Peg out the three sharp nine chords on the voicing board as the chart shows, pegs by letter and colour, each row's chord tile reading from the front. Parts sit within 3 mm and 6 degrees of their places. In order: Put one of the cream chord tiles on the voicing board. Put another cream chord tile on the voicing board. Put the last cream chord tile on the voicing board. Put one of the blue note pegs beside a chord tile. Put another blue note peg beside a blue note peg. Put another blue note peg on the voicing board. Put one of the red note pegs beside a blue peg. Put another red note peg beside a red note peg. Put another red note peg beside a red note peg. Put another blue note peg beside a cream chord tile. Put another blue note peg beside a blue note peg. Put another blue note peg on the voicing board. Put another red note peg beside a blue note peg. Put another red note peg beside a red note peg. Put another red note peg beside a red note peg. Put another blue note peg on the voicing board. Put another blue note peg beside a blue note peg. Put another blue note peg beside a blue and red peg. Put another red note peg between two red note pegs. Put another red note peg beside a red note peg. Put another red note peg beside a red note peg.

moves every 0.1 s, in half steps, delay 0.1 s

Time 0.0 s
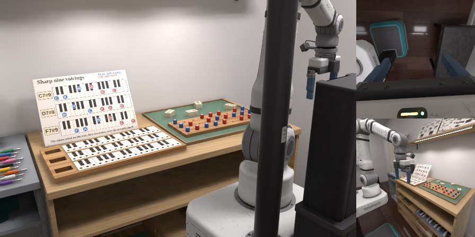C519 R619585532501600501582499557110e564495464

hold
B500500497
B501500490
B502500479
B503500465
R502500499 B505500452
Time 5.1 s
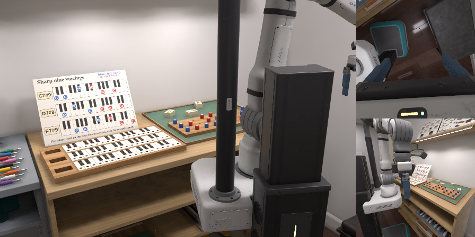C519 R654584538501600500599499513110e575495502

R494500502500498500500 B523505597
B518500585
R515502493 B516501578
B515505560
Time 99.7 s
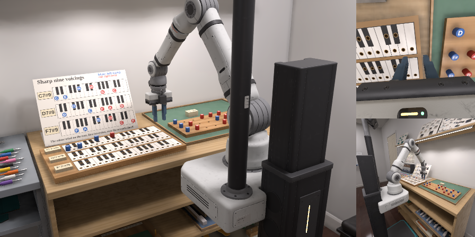C519 R482633613500600500587500550031e522513557

R604500533500502500500
R604500533
R603500531
R604498533
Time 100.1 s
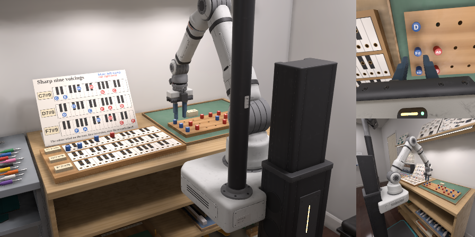C519 R502633620499600500587501549031e531511559

R604500533
R606500533
R603498531500502500500
R603498531
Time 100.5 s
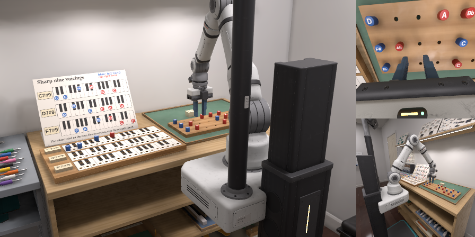C519 R524633627499600500587501549031e541510562

R604500533
R604500533
R604500533501502497500
R604502533
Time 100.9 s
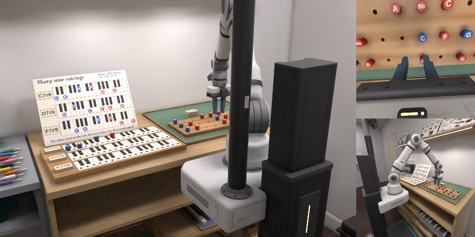C519 R550633636499600500588501548031e554512567

R601502532
R589508527
R573512522
R549516515
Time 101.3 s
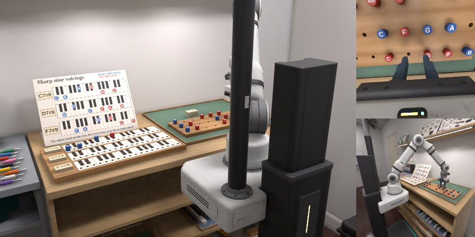C519 R569634642500600500588500547031e562516571

R526518508
R508514504500500500500
R500508500
hold
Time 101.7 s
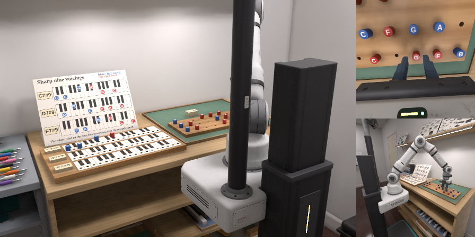C519 R573637643500600500588500547031e564518574

hold
R500498500
hold
hold
R500498500
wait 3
R500508500
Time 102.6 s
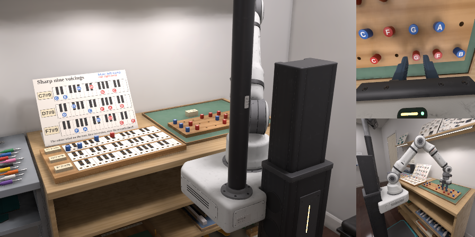C519 R573637643500600500588500547031e564518574

R501518502
R501526502
R502526499
R501520497
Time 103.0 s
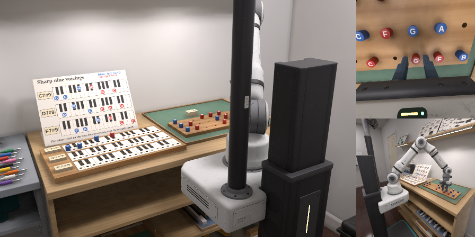C519 R573642643500600500588500547031e565520576

R500512500
R500506500
hold
R500500500500500500469
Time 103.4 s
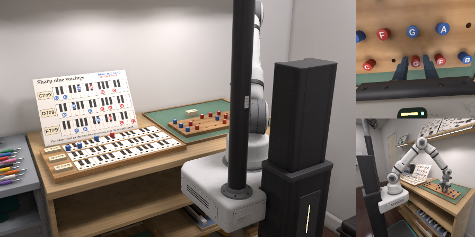C519 R573644643500600500588500547031e565521577

hold
hold
hold
hold
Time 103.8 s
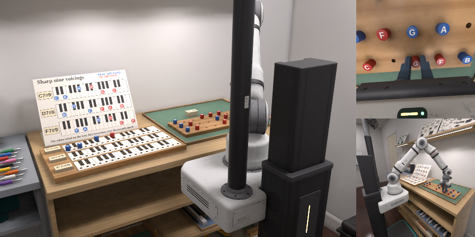C519 R573644643500600500588500547017e565521577

hold
R499498498
R499492498
R500482500
R500470500
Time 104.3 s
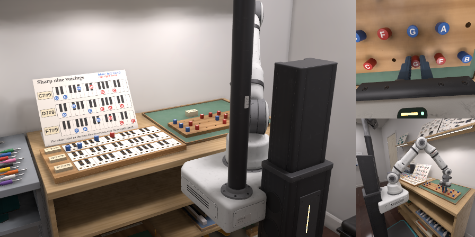C519 R573643643500600500588500547017e565520577

R497462499
R481456494
R460454486
R432464474
